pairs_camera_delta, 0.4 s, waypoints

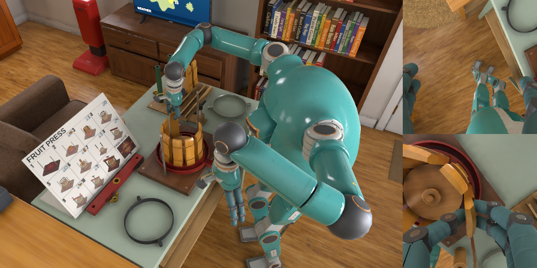R -115 -78 1404, -6 66 75, -43 -70 58, 5, tips 0 -11 143, 12 11 146, -12 10 146. L 58 172 897, -1 70 72, -47 -64 61, 126, tips 0 75 145, 12 -74 147, -12 -74 147. Base. Camera 1129, 0 -70 -71

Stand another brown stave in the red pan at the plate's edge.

R: position x=+0 y=+11 z=+11 grip=-5 thumb thumb_x=+0 thumb_y=+24 thumb_z=-14 index index_x=+0 index_y=-21 index_z=-10 middle middle_x=+0 middle_y=-21 middle_z=-10 | L: position x=+0 y=+0 z=+0
